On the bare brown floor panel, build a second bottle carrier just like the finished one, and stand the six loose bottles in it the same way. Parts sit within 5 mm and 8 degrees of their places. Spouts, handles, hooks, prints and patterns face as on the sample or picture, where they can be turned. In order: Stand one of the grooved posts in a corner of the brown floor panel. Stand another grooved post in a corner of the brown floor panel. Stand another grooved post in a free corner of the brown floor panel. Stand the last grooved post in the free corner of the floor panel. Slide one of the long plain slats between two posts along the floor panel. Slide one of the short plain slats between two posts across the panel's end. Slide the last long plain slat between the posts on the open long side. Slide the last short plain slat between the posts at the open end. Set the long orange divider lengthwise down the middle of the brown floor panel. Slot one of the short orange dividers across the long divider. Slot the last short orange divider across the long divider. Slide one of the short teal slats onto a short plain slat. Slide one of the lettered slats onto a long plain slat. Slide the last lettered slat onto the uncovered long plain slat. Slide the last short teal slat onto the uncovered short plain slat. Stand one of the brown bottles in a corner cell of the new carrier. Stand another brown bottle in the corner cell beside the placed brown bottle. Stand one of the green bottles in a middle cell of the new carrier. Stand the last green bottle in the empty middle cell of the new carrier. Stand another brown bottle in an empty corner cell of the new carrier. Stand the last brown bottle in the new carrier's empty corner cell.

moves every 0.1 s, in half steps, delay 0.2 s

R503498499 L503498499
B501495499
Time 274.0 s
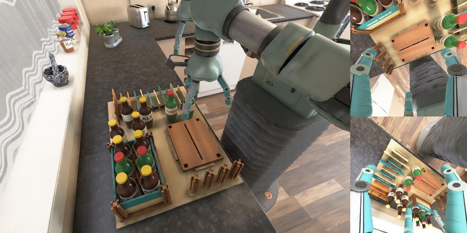C546 R513568419500600500541500409142t500418647i571541647m429541647e540515483 L519581349500600500459500591142t500582647i571459647m429459647e566536298

B503484498
B506471496
B507466495
B506471496
B503484498
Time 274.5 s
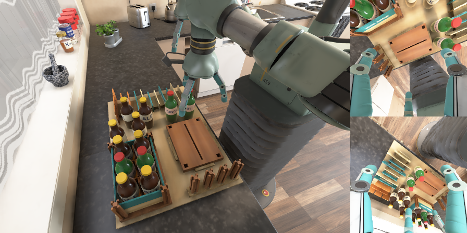C546 R510567424500600500540501409142t500418647i571541647m429541647e537515488 L515581354500600501459499591142t500582647i571459647m429459647e562536303

R513492490
hold
hold
hold
L494500515
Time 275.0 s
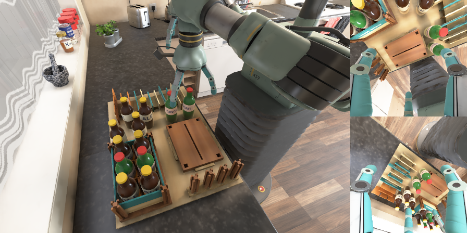C546 R505568431500600500540500408142t500418647i571541647m429541647e533514495 L510581362500600500460500592142t500582647i571459647m429459647e557536309

hold
hold
hold
hold
hold
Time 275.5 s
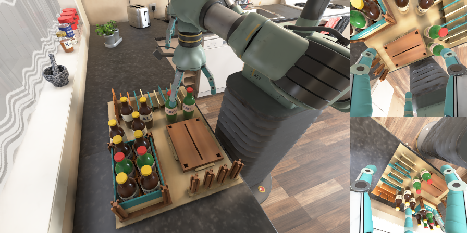C546 R505568432501600499540499408142t500418647i571541647m429541647e533515495 L510581362501600500460501592142t500582647i571459647m429459647e557536310

hold
hold
R501498503t500504500i497498500m503498500 L501498496500496500500t500496500i496502500m504502500
Rt500512500i490494500m510494500 L503498486500488500500t500488500i489506500m511506500
Rt500512500i490494500m510494500 L507498466500478500500t500488500i490506500m510506500
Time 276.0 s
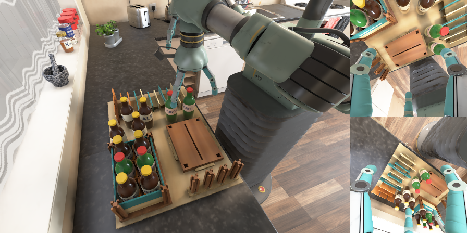C546 R505568431500600500540500408142t500418647i571541647m429541647e533515495 L511581361500600500460500592142t500582647i571459647m429459647e557536310

Rt500509499i491495499m509495499 L508498452500468500500t500490500i491506500m509505500
Rt500506500i491495500m509495500 L508498441500458500500t500494500i491506500m509506500
Rt500505500i490495500m510495500 L506498436500454500500t500495500i490505500m510506500
Rt500505500i490494500m510494500 L506498436500452500500t500495500i490505500m509505500
Rt500507500i490494500m510494500 L506498436500452500500t500494500i490505500m510505500
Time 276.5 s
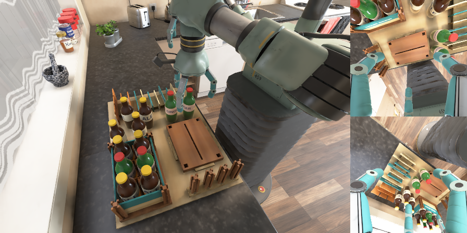C546 R505567431500600500540500408114t500434647i555532647m445532647e533515495 L511581354500600500443500582113t500566647i555469647m445468647e559536306

Rt500508500i490494500m510494500 L506498436500450500500t500492500i490506500m510505500
Rt500508500i490494500m510494500 L506498434499450502500t500492500i490506500m510506500
Rt500508500i490494500m510494500 L506498434499450502500t500491500i490506500m510506500
Rt500508500i490494500m510494500 L507498432500452500500t500492500i490506500m510506500
Rt500509500i489494500m511494500 L506498434500452500500t500492500i489506500m511506500
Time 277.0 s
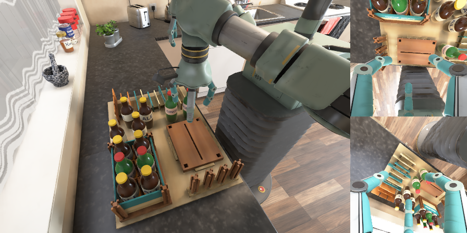C546 R505568431500600500540500408086t500444647i542524647m458524647e533515495 L512581342500600500421500561086t500556647i542476647m458475647e564537298

Rt500511500i489494500m511494500 L504498433500452500500t500489500i494503500m509505500
Rt500512500i489494500m511494500 L506504434500452500500t500488500i495503500m505503500
Rt500512500i490494500m510494500 L506512434500452500500t500488500i497502500m503502500
Rt500512500i495497500m505497500 L506534434500452500500t500497499i495503499m505503499
Rt500513500i496497500m504498500 L506556434500450500500t500488496i483510493m517510493
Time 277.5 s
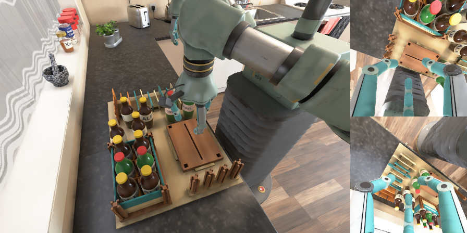C546 R505568431500600500540500408052t500459647i526515647m474515647e533515495 L512581329500600500405500531056t500541647i529483647m472483647e570539291

Rt500507500i498499499m502499499 L506576436500450500500t500496499i496502499m504502499e512566458
Rt500507497i488493495m512493495 L504588433500450500500t500488497i490506496m510506496e512574458
Rt500504500i499500500m501499500 L506594436498452499500t500501502i509495503m491495503e513578460
Rt500507498i493496497m507496497 L505596438498454499500
Rt500513495i487492492m513492492 L506594446499460502500
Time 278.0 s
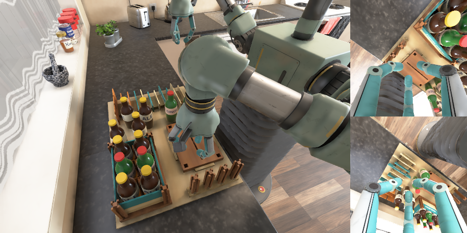C546 R505568431500600500540500408023t500476645i515509645m485509645e533515495 L513595314500600501400500493028t500527644i517490643m483490643e574548283

Rt500500501i504502502m496502502 L504586457499468502500
L505568472499478502500
L504548484
L504526495
Rt500499500i502501500m498501500
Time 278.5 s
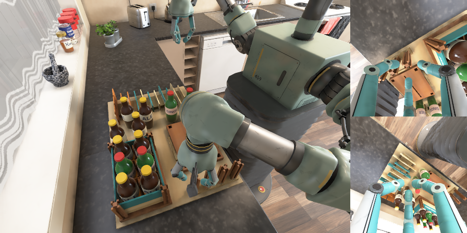C546 R505568431500600500540500408022t500480646i516509646m484509646e533515495 L513612304500600500405500469045t500531647i527484646m474485646e577562276

hold
L502498501
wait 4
R504496501 L504494501
hold
R506496500
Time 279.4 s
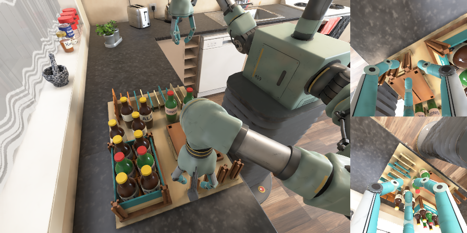C546 R505568431500600500540500408028t500478646i519511647m481511647e533515495 L513615304500600500405500468045t500531647i527484646m474485646e577564275

L504496500
L504498500
hold
hold
R502498501
R500496504
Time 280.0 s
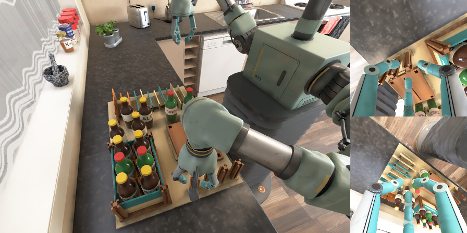C546 R506567431500600500540500408028t500478646i519511647m481511647e534515495 L513615304500600500405500468045t500531647i527484646m474485646e578564275

R500496511
R500494517499502502500
R499492525499502504500
R498490533497504503500e517504524
R496490543497504503500e523504530
R496490550494506504500e527506534
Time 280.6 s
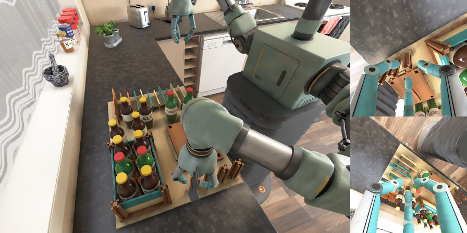C546 R505567433499600499539500408028t500478646i519511647m481511647e535516497 L513615304500600500405500468045t500531647i527484646m474485646e578564275

R495492558494506504500e532512540
R495494562494506504500e534518545
R497496569494506504500e535522548
R500498573492504503500e537528553
R501500575490504503500e538534558
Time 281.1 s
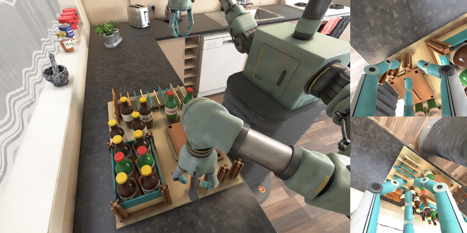C546 R504566441497600496536497407028t500478646i519511647m481511647e541518505 L513615304500600500405500468045t500531647i527484646m474485646e578564275

R505506577489502502500e540542558
R505512577487502501500e538548558
R507520576487500501500e535556559
R507526571485496501500e531562557
R508534563483494500500e527570553
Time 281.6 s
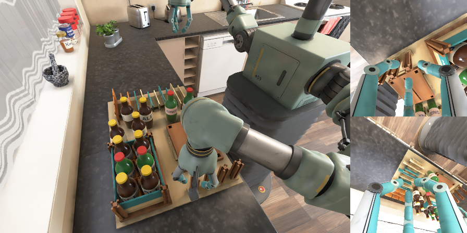C546 R503566456495599489534492406028t500478646i519511647m481511647e549526518 L513615304500600500405500468045t500531647i527484646m474485646e577564275

R509540555481490499500e520576548
R508546546481488499500e513582544
R508550535481482499500e504586538
R505554521481478499500
R503558508481474499500
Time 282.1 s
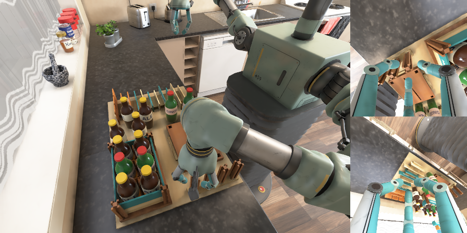C546 R504574470496597475538478410028t500478646i519511647m481511647e555541529 L513615304500600500405500468045t500531647i527484646m474485646e577564275

R500558496483472500500e473588513
R498556482482468502500e464588505
R496554471484464502500e450586496
R497548458486458503500e444578489
R496544449487456506500e434572481
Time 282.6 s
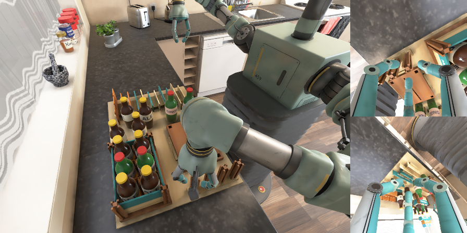C546 R504584472501593463551468420028t500478646i519511647m481511647e553559534 L513615304500600500405500468045t500531647i527484646m474485646e577564275

R495538440491454507500e427568472
R496530434492452510500e424556464 Le499500504
R496522428496450511500e420542456 Le499498502
R495514425498450512500e420524452 Le497500503
R497508424501450513500e418514445
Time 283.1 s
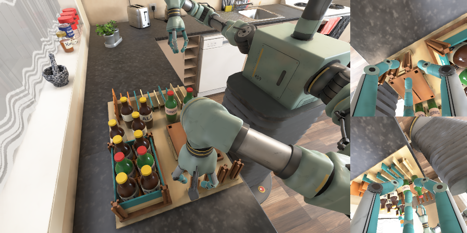C546 R503595462512589456575463445028t500478646i519511647m481511647e542573531 L513614304500600500405500468045t500531647i527484646m474485646e577564275

R498500426502450516500e423500444 Le497498503
R500494429506450517500e428488442 Le497496503
R500492434508452518500e434476442
R502488441512454520500e439466442
R502484445512456518500e446458445
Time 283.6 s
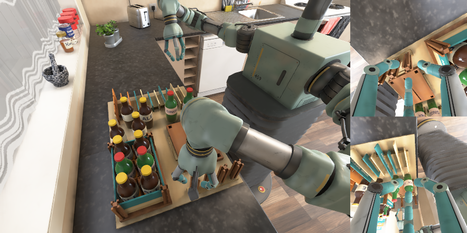C546 R502597447518591462592471475028t500478646i519511647m481511647e527576521 L513615304500600500405500468045t500531647i527484646m474485646e578564275

R504482452514458518500e453450445
R504480457516462519500e457448445
R504478463516466519500e464450449
R502478468517470517500e469448452
R501478475517472517500e476446456 Le494506504
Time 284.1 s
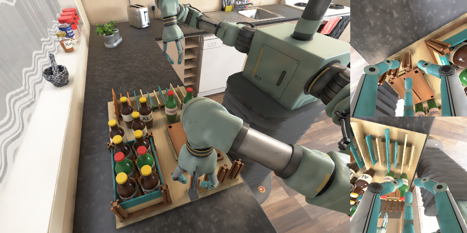C546 R501594436516596476599484503028t500478646i519511647m481511647e516567510 L513615304500600500405500468045t500531647i527484646m474485646e578563275

R502480479518474515500e482446459
R502480484516476515500e488446463
R501480486515480512500e491452469
R502482490513484511500e494458472
R501484492511488511500e495464474
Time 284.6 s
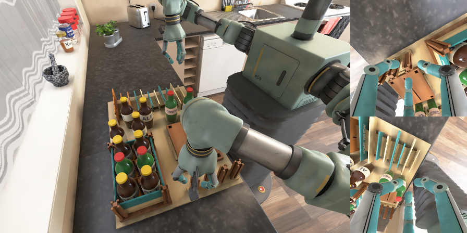C546 R501591432508599490598494521028t500478646i519511647m481511647e512556502 L513615304500600500405500468045t500531647i527484646m474485646e578564275

R502486494511490511500
R501488496508492507500
R503490499507494505500
R503492499503496503500
hold
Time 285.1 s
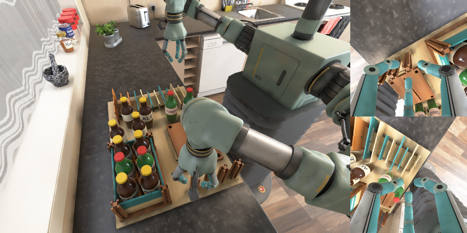C546 R500588430501600498595499530028t500478646i519511647m481511647e511549498 L513615304500600500405500468045t500531647i527484646m474485646e578564275

hold
hold
R502508501 L502486501
R502522501502500501500 L502478501
R502550501 L502488501
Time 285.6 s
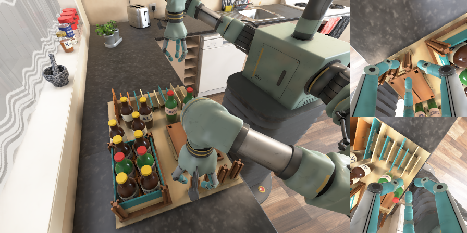C546 R500587430500600500595500532028t500478646i519511647m481511647e511548497 L513615304500600500405500468045t500531647i527484646m474485646e578564275

R502578501 L502504501
R502606501 L502514501
R502622501
R502630501
R504630501 L504498500
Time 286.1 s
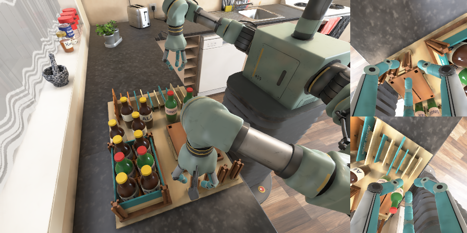C546 R500598430500600501595500532028t500478646i519511647m481511647e510554498 L513614304500600500405500468045t500531647i527484646m474485646e577563275

R504624500
R504612500e494556504
R503586499e496538500
R502558501
R502528501
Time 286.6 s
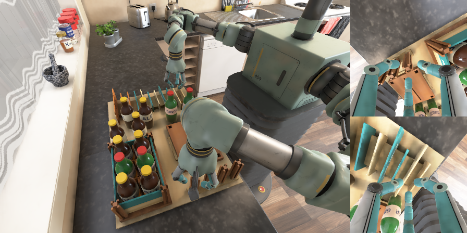C546 R500627430500600501595500532028t500478646i519511647m481511647e508568500 L513614304500600500405500468045t500531647i527484646m474485646e578564275

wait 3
R503498499
hold
hold
L500498504
L497500507
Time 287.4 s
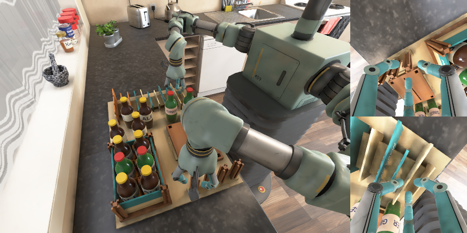C546 R500632430500600501595500532028t500478646i519511647m481511647e508571500 L513615304500600500405500468045t500531647i527484646m474485646e578564275

L497514507
L499528504
L501540503
L502540501502500501500
L504528500
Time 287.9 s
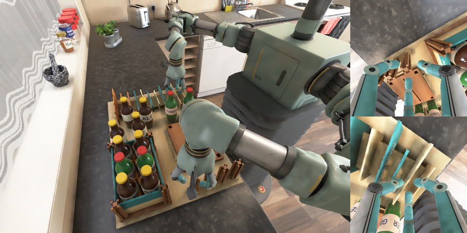C546 R500632430500600501595500532028t500478646i519511647m481511647e508571500 L513617305500600500405500468045t500531647i527484646m474485646e577565276

L504514500
L504502500500500500500
hold
L502498501
hold
Lt500495502i496502501m504502501
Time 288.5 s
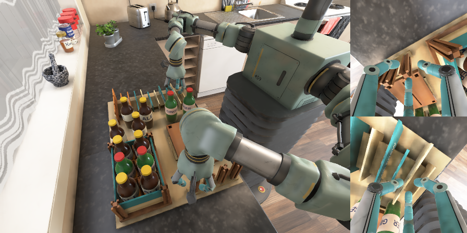C546 R500632430500600501595500532028t500478646i519511647m481511647e508571500 L513622305500600501405500468045t500531647i527484646m474485646e577569275

hold
Lt500495502i496502501m504502501
Lt500494501i496503501m504503501
Lt500493500i496503501m504503501
Lt500491499i496503501m504503501
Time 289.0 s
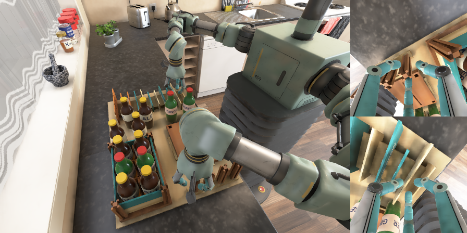C546 R500632430500600501595500532028t500478646i519511647m481511647e508571500 L513622305500600500405500468037t500526649i524486647m477486647e577569275

Lt500490498i495503500m505503500
Lt500491498i494503499m506503499
Li493504498m507504498
Li493503498m508504498
Lt500498499m507503498
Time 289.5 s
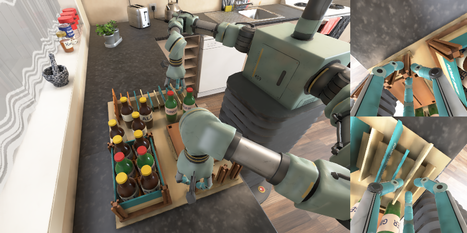C546 R500632430500600501595500532028t500478646i519511647m481511647e508571500 L513622305500600500405500468019t500512647i518490649m482490649e577569275

Lt500497499m507502498
Lt500496498m506501498
Lt500495498i493502498m506500498
L503496499
L503484499
